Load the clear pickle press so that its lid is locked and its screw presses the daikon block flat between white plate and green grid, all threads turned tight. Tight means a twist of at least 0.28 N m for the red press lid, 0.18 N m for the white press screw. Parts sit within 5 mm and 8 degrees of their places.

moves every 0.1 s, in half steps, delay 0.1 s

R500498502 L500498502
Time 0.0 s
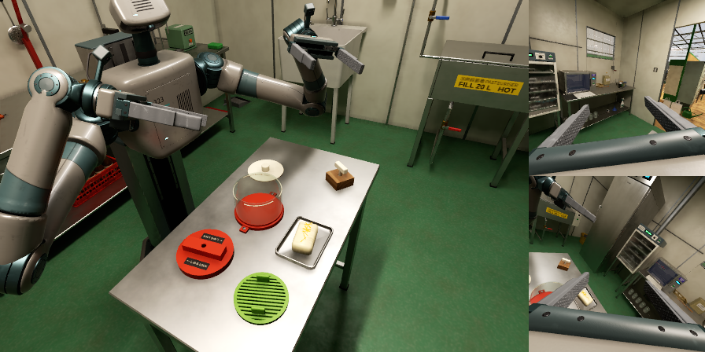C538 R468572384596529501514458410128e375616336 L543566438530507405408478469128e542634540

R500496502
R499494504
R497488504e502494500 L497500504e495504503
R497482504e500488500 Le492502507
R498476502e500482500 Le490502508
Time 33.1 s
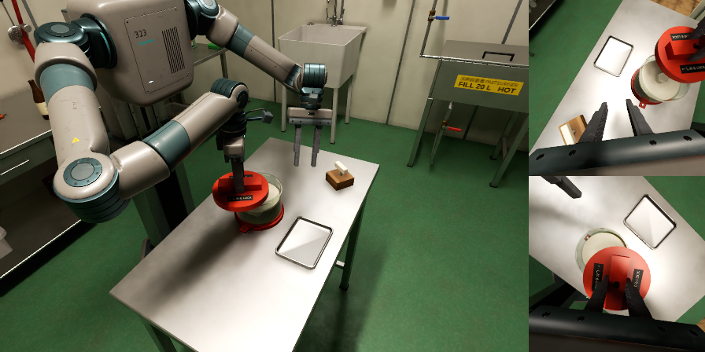C538 R480638417500600500508500400036e426582354 L531645447492594467401488490043e528612548

R549506559500482498500 L624514561542470496500e537442477
R534510542500486498500 L611516556538470496500e539436478
R523514527500490498500 L598518549536472493497
R511512515 L579520541530476494500
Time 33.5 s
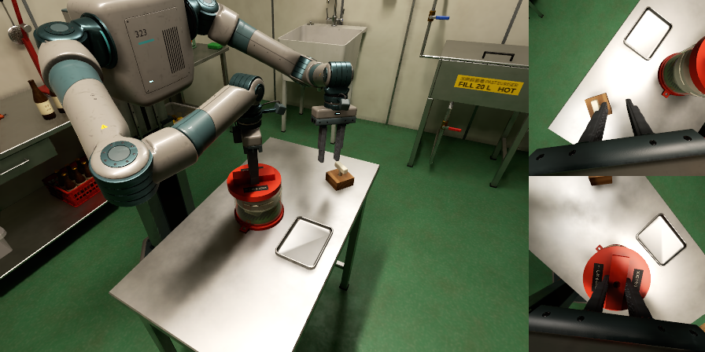C538 R487640425500600500517500401036e435581359 L550648456496599487404493472040e534602545

L561520531524480493500e517468477
L540522523518486493500e514472481
L524520513513490495500e512476484
L512514509e508484489
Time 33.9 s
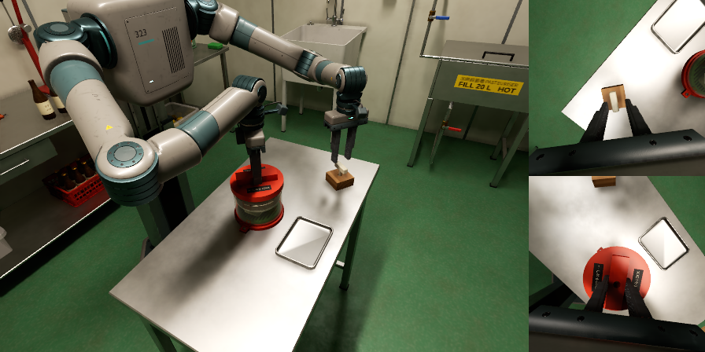C538 R488641426501600500518500402036e436581360 L558652460500600499407499462040e537598543

hold
hold
hold
hold
hold
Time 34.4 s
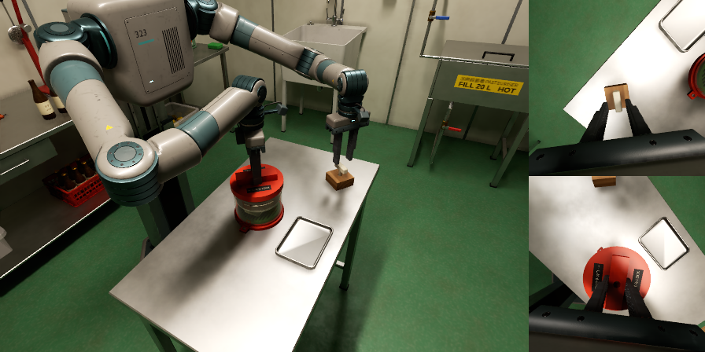C538 R488641426501600500518500402036e436581360 L559653461500600500408500461040e537597542

hold
R496498497 L496498499
hold
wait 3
R498500500 L496512499
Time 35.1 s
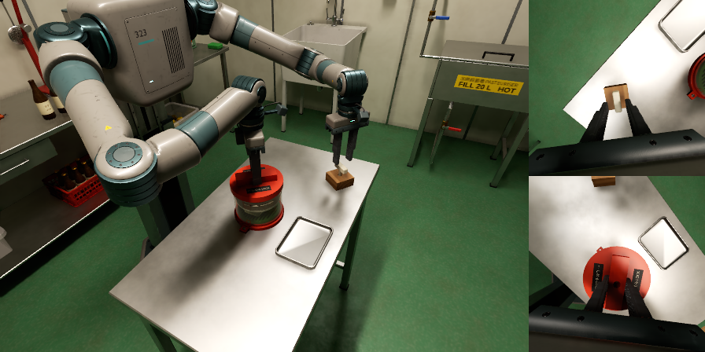C538 R488641426501600500518500402036e436581359 L559653460500600500408500461040e537597542

R500502500 L496526499500500500495
R500508500500500502500 L496536499502498500500
R498512502 L498538500500498500496
R498518502 L496532499500498500500
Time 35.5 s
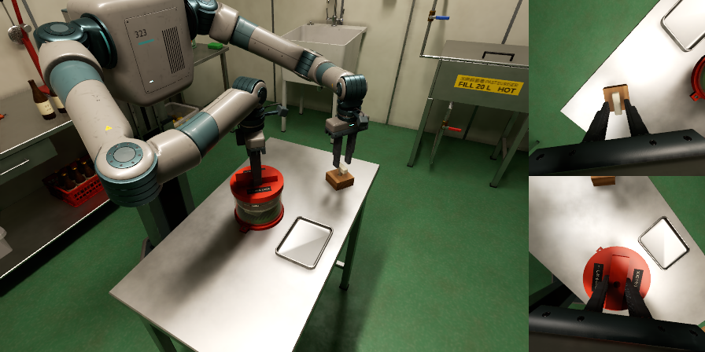C538 R488642426500600500518500402036e436582359 L559657460500600500408500461032e537598542

R498522502 L496526501
R498520502
R498516500
hold
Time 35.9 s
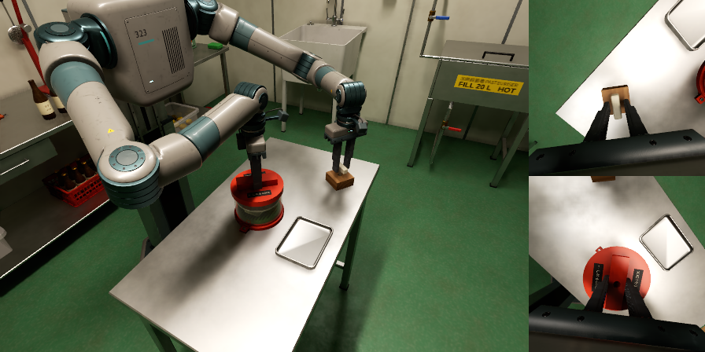C538 R488646426500600500518500402036e435584360 L558661460500600500408500460032e536600542

R498502502500502500500
R498502500500516500500
R498502500500534500500
R498502500500560500500
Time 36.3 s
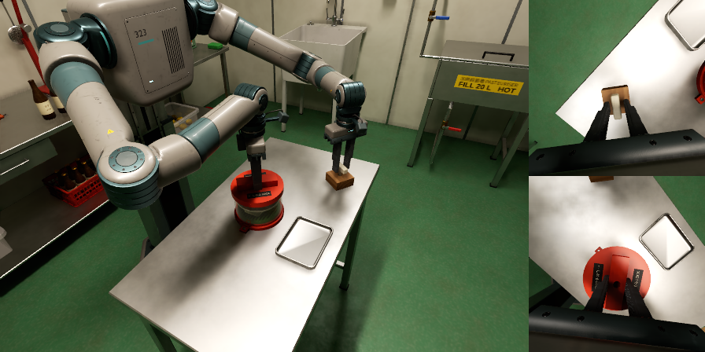C538 R488646426500600500511500401036e435585360 L558661460500600500408500460032e536600542

R498504500500582500500
R496504499500598500500
R496504499500604500500
R496504499500606500500e495518505
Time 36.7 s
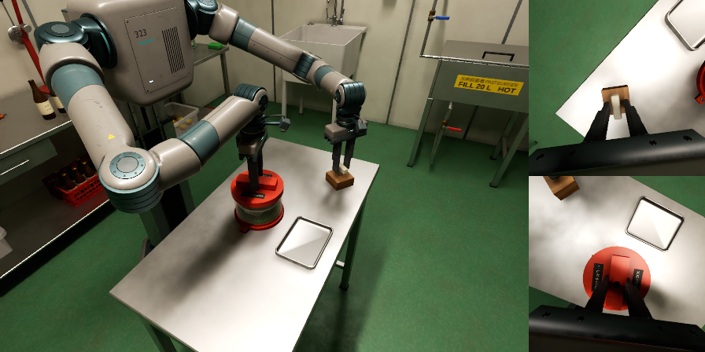C538 R488647426500600500463500407036e434589361 L558661460500600500408500460032e536600542

R496502499500608500500e500500500
R496502501500608500500
R496502501500606500500
R496502501500592500500e499508504
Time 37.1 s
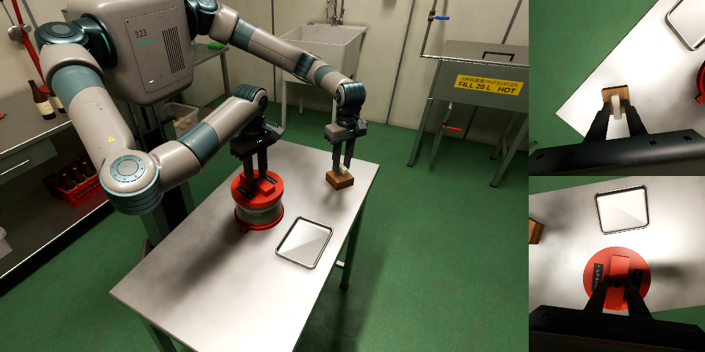C538 R488647426500600500422500437036e434589361 L558661460500600500408500460032e536600542

R496502501500574500500e503488496
R496502501500556500500
R496502501500540500500
R496500499500530500500
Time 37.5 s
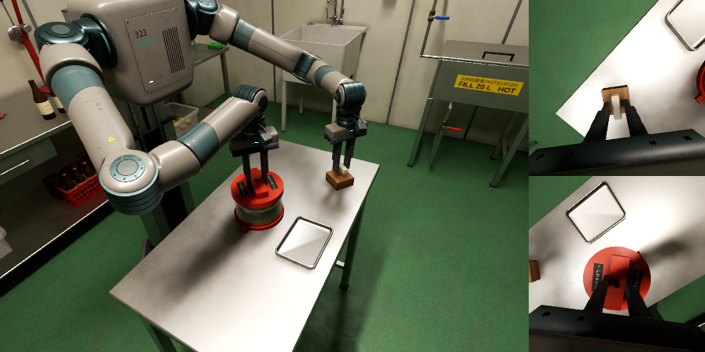C538 R488647426500600500403500475036e434589361 L558661460500600500408500460032e536600542

R496500499500522500500
R496500499500516500500
R496500501500512500500
hold
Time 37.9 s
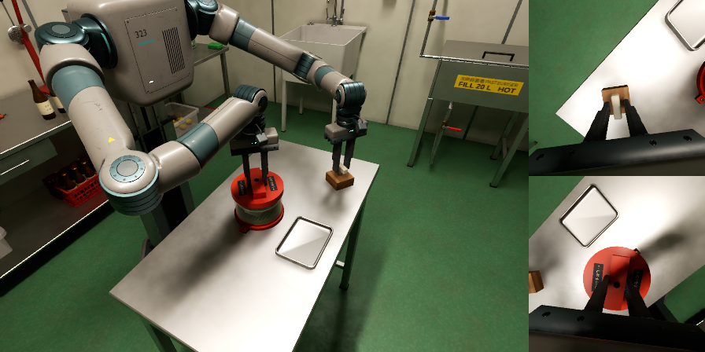C538 R488647426500600500401500483036e434589361 L558661460500600500408500460032e536600542

R496500499500508500500
hold
R498498500500500500500
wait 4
R498498500500500500516 L498498500500500500477
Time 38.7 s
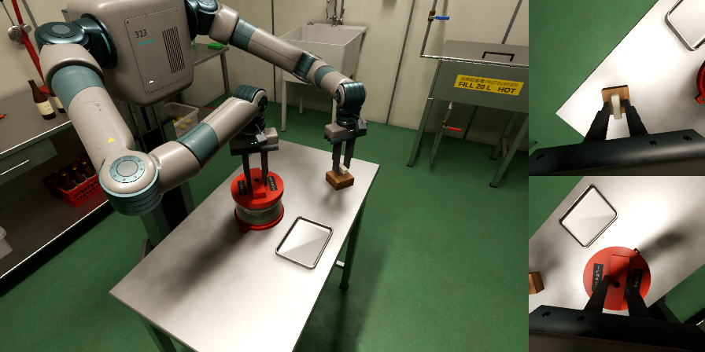C538 R488647426500600500401500484036e434589361 L558661460500600500408500460032e536600542

hold
hold
R498498502
L498490502
L498468502
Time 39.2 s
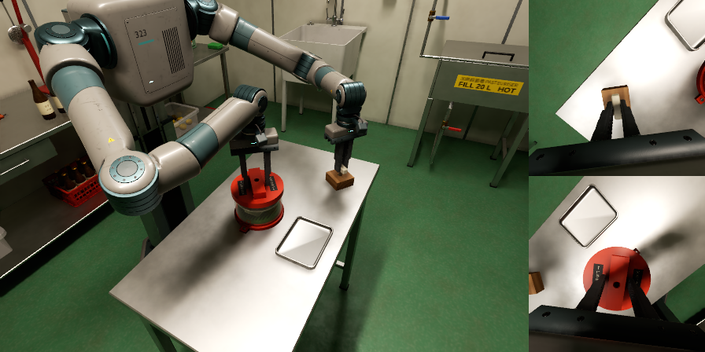C538 R488647426500600500401500484052e434589361 L558661460500600500408500460017e536600542

R498490502 L496438499
R498468500 L492406498
R496444491498500498503 L483384494e534424493
R489430463492500488500e489434465 L466374485e541398488
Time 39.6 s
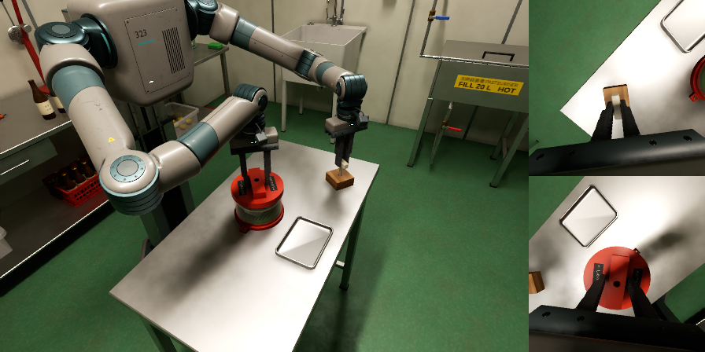C538 R488645426500600500401500484052e434588361 L558651460500600500408500460017e538594542

R479428432484500480503e464418446 L446378476e541388480
R472436400477500471500e432422433 L419394465e533396468
R467450383472500466503e408444432 L399414454e524410454
R465460372471500463500 L384436447e516424444
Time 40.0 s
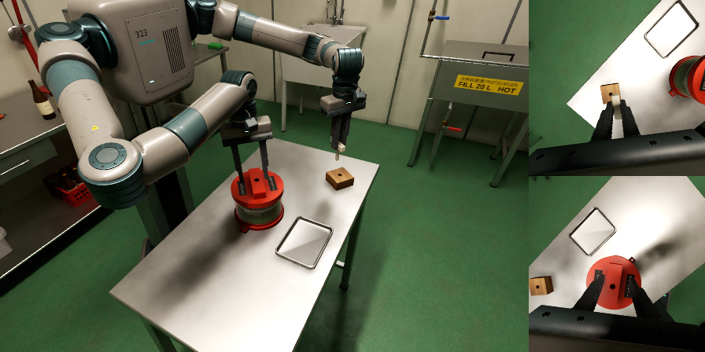C538 R486635417509599494402508484058e430578354 L552635457501600500408501460017e544581540

R466466370469500463503 L375454443e504452429
R466470370469500463500 L371470442e498466422
R468472371469500463503 L369480442e493468415
R469474373469500463500 L369488440e488474410
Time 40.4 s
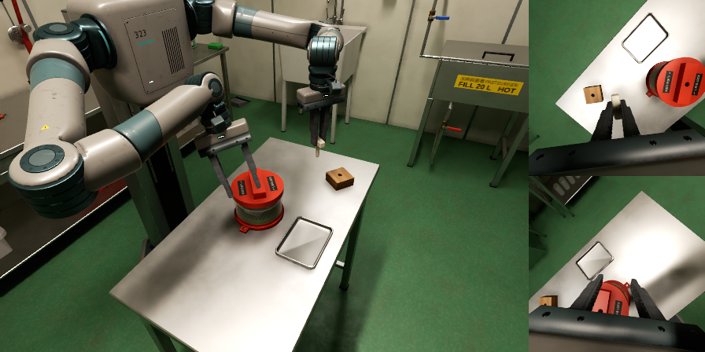C538 R481629394532592476406528480067e406572342 L530626446501600500408501460017e545570527

R472476378469500463500 L369492440
R476482389470500465500 L369496442
R484488403474500468503 L375498443
R490496418479500475500 L384498449
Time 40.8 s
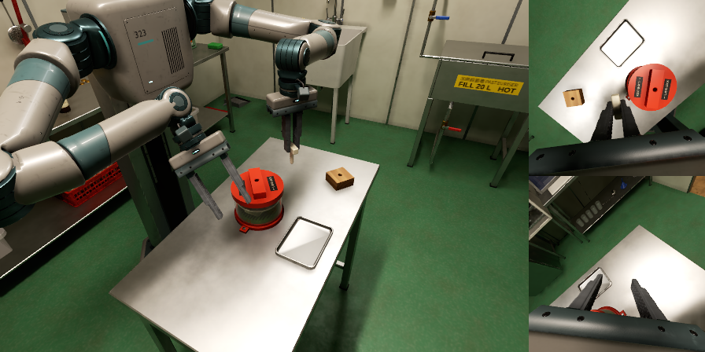C538 R477626374549579463413542475070e384572338 L510625436500600501408501460017e542568511

R499502436482500480500 L397502454
R507510457487500485500 L412504461
R511514476490500490500 L428508471
R508510489495500493500 L449514479
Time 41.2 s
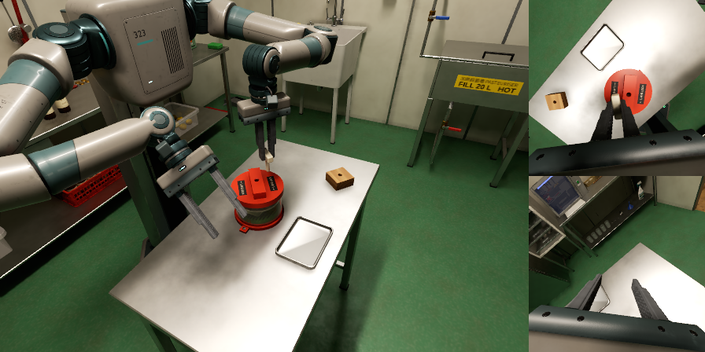C538 R477627364558569456418549470070e375574338 L493625428500600501408501460017e537570498

R505504497 L468516489
L483512494
hold
hold
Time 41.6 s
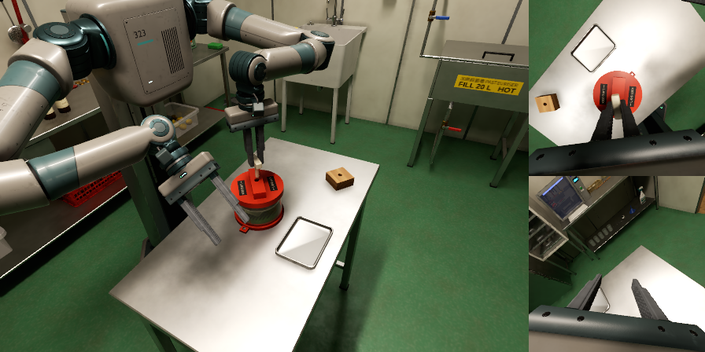C538 R478628362559567455419551470070e375575338 L488628426500600501408500460017e535572495

hold
R499498504
L499498504
hold
R503496507 L500498508
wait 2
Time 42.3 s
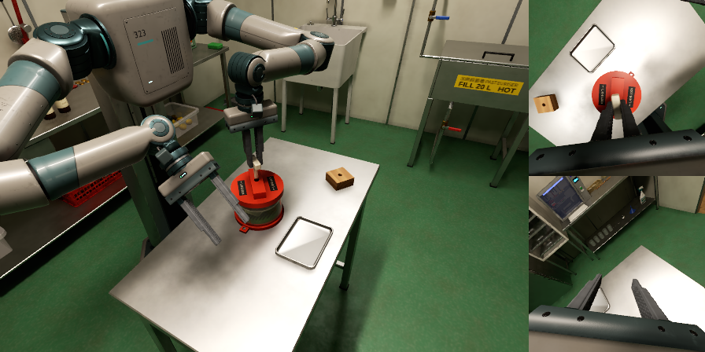C538 R478628363559567455419551470070e375575338 L488628426500600500408500460017e535572496

L501498504
R499498504
Re506494499
hold
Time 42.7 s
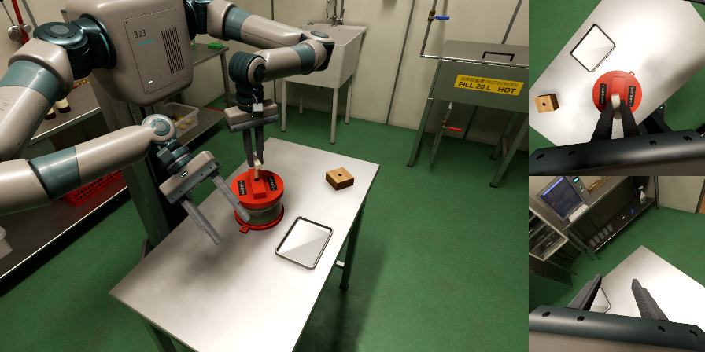C538 R479628363559567455419551470070e375575338 L488628426500600500408500460017e535572496

L500500502
L500502500
L498504500
L498506502498500500500
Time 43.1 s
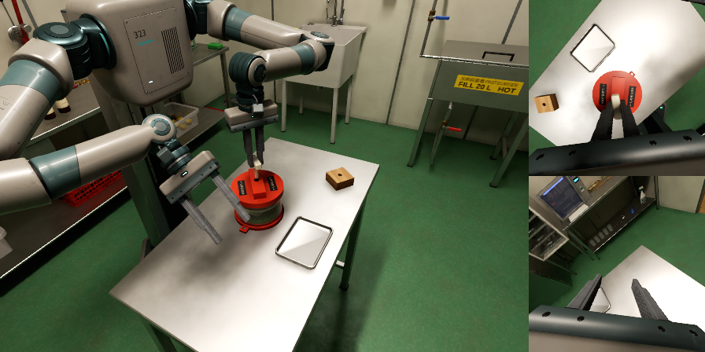C538 R479628363559567455419551470070e376574338 L488628426500600500408500460017e535572496

L500508502
L499510504
L499510504
L500510502
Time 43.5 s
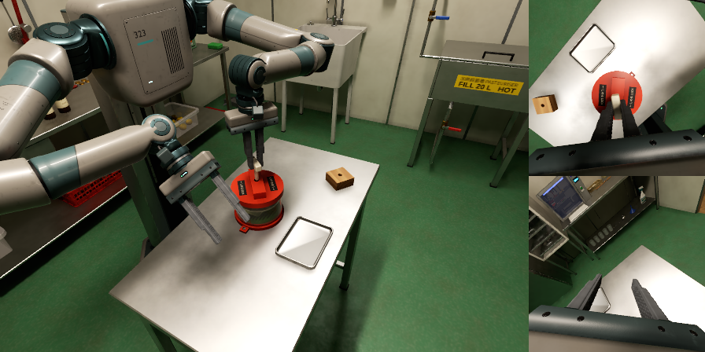C538 R479628363559567455419551470070e376574338 L488630426500600500408500460017e535573496

L500506502
hold
L500502502500510500500
L500502502500526500500
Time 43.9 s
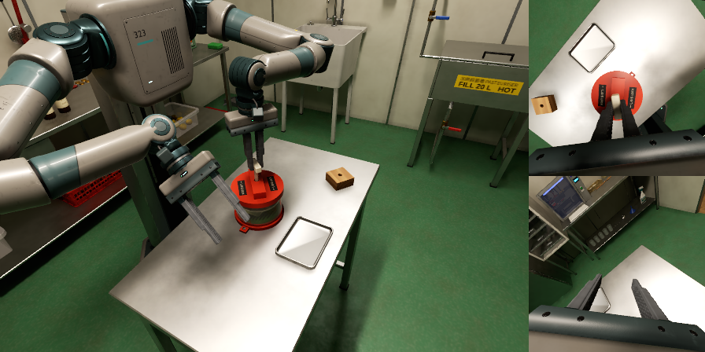C538 R478628363559567455419551470070e376574338 L488631426500600500408500460017e535573496

L500502502500552500500
L500504502500578500500
L500504502500598500500
L499504504500610498500
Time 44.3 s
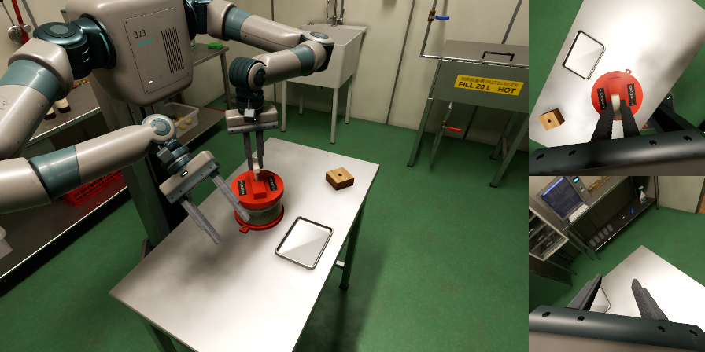C538 R479628363559567455419551470070e376574338 L488631426500600500400500496017e535572496

L499504504500614498500
L499504504500616500500
L499504504500616500500
L499504504500616500500
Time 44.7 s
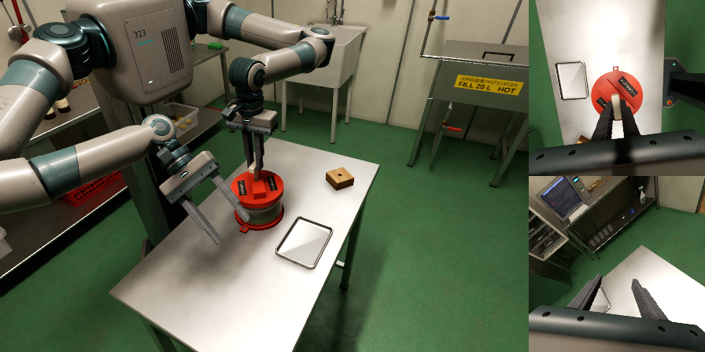C538 R479628363559567455419551470070e376574338 L488631426500600500417500555017e536569496

L499504504500606498500
L499504504500586498500
L500504502500560498500
L500502502500534500500
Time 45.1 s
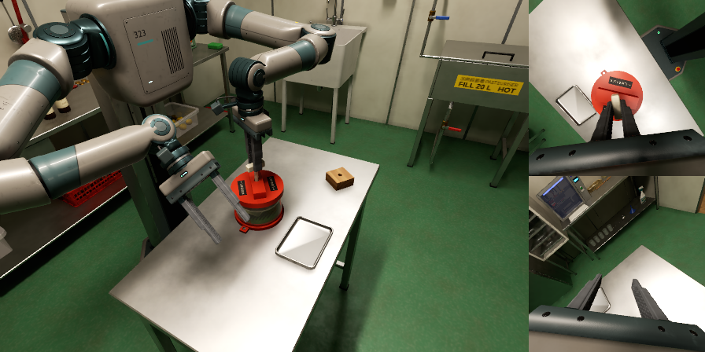C538 R479628363559567455419551470070e376574338 L488631426500600500454500589017e536566496

hold
hold
hold
hold
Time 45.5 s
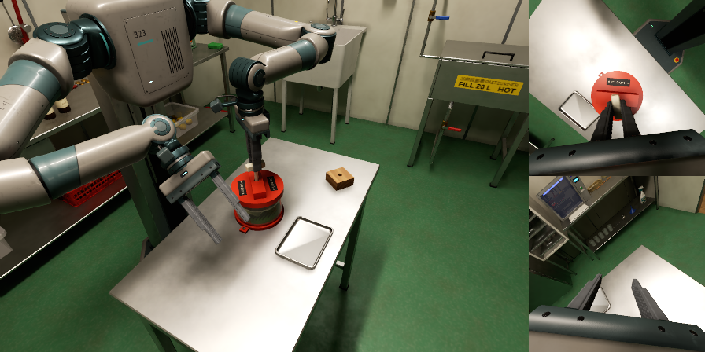C538 R479628363559567455419551470070e376574338 L488631426500600500460500592017e536566496

L500498502
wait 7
L500498502500500500511
hold
hold
L497500504
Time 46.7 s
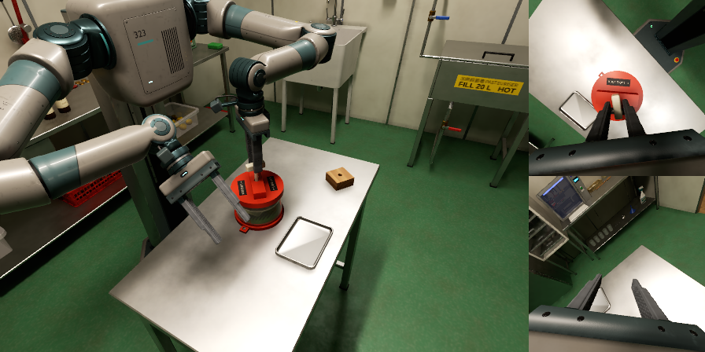C538 R479628363559567455419551470070e376574338 L488631425500600500460500592028e536566496

L495500503
L480500496500500498500
L458500487
L439500479
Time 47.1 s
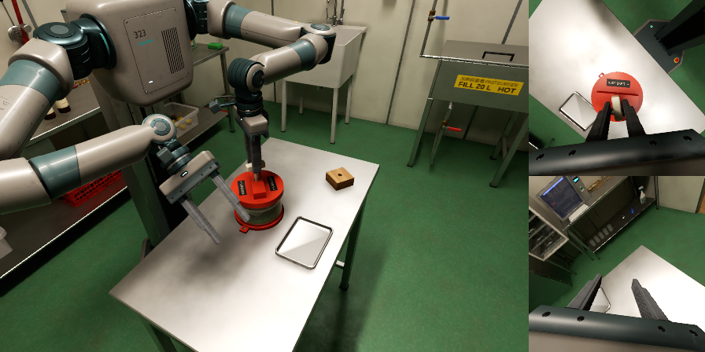C538 R479628363559567455419551470070e376574338 L486631425500600500460500592028e535566493

L432498476
L440498485
L456498505500500500472
L477498534
